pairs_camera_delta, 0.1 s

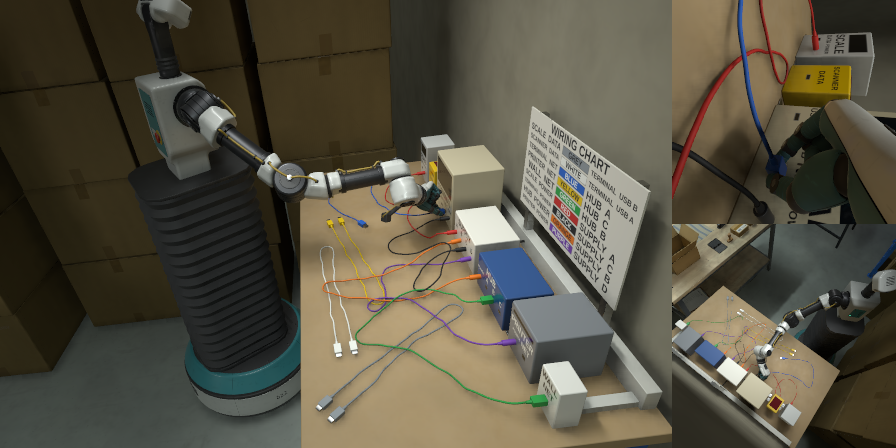R 325 -42 1452, 77 49 40, -7 -57 82, 2, tips 16 36 124, 16 61 126, 7 45 62, -10 43 55, -22 42 51. Base. Camera 1658, -10 -84 -53

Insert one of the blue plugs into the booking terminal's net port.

position x=+8 y=-1 z=-1 rotation rx=+0.0 ry=+0.5 rz=-0.2 grip=-2 thumb thumb_x=+3 thumb_y=+35 thumb_z=-18 index index_x=+6 index_y=-36 index_z=-19 middle middle_x=+0 middle_y=+0 middle_z=+0 ring ring_x=-1 ring_y=+1 ring_z=+0 little little_x=+0 little_y=+0 little_z=+0 | base forward=+0 left=+0 turn_left=+0.0
